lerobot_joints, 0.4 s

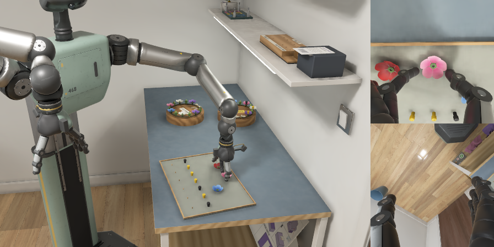R joints -15 135 26 124 -66 37 59, 420 -325 393, 0 0 -100, 0 100 0, 126, tips 0 -75 145, 23 74 147, 0 74 147, -23 74 147. L joints 75 44 -101 72 -67 -4 -104, 567 355 25, -1 1 -100, 75 -67 -1, 45, tips 0 32 145, 23 -102 129, 0 -30 147, -23 -100 132. Torso joints 830. Base. Camera 1249 -820 944, -54 71 -45, 80 60 -1
{"right_j1.pos": -15.3, "right_j2.pos": 134.7, "right_j3.pos": 26.2, "right_j4.pos": 124.4, "right_j5.pos": -65.8, "right_j6.pos": 36.7, "right_j7.pos": 59.1, "right_grip.pos": 100, "right_thumb_x.pos": 0.0, "right_thumb_y.pos": -75.3, "right_thumb_z.pos": 145.1, "right_index_x.pos": 23.0, "right_index_y.pos": 73.6, "right_index_z.pos": 146.7, "right_middle_x.pos": 0.0, "right_middle_y.pos": 73.6, "right_middle_z.pos": 146.7, "right_ring_x.pos": -23.0, "right_ring_y.pos": 73.6, "right_ring_z.pos": 146.7, "left_j1.pos": 75.3, "left_j2.pos": 44.4, "left_j3.pos": -101.0, "left_j4.pos": 72.0, "left_j5.pos": -66.9, "left_j6.pos": -3.7, "left_j7.pos": -103.8, "left_grip.pos": 36, "left_thumb_x.pos": 0.0, "left_thumb_y.pos": 32.2, "left_thumb_z.pos": 145.0, "left_index_x.pos": 23.0, "left_index_y.pos": -102.4, "left_index_z.pos": 128.9, "left_middle_x.pos": 0.0, "left_middle_y.pos": -30.5, "left_middle_z.pos": 147.1, "left_ring_x.pos": -23.0, "left_ring_y.pos": -100.0, "left_ring_z.pos": 131.6, "t1.pos": 830.3, "forward.pos": 0.0, "left.pos": 0.0, "turn_left.pos": 0.0}

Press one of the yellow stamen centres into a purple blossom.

{"right_j1.pos": -15.2, "right_j2.pos": 134.7, "right_j3.pos": 26.2, "right_j4.pos": 124.4, "right_j5.pos": -65.8, "right_j6.pos": 36.6, "right_j7.pos": 59.1, "right_grip.pos": 100, "right_thumb_x.pos": 0.0, "right_thumb_y.pos": -75.3, "right_thumb_z.pos": 145.1, "right_index_x.pos": 23.0, "right_index_y.pos": 73.6, "right_index_z.pos": 146.8, "right_middle_x.pos": 0.0, "right_middle_y.pos": 73.6, "right_middle_z.pos": 146.8, "right_ring_x.pos": -23.0, "right_ring_y.pos": 73.6, "right_ring_z.pos": 146.8, "left_j1.pos": 75.3, "left_j2.pos": 44.4, "left_j3.pos": -101.0, "left_j4.pos": 72.0, "left_j5.pos": -66.9, "left_j6.pos": -3.7, "left_j7.pos": -103.8, "left_grip.pos": 25, "left_thumb_x.pos": 0.0, "left_thumb_y.pos": 26.3, "left_thumb_z.pos": 145.0, "left_index_x.pos": 23.0, "left_index_y.pos": -102.1, "left_index_z.pos": 129.2, "left_middle_x.pos": 0.0, "left_middle_y.pos": -23.6, "left_middle_z.pos": 146.1, "left_ring_x.pos": -23.0, "left_ring_y.pos": -102.7, "left_ring_z.pos": 129.0, "t1.pos": 830.3, "forward.pos": 0.0, "left.pos": 0.0, "turn_left.pos": 0.0}
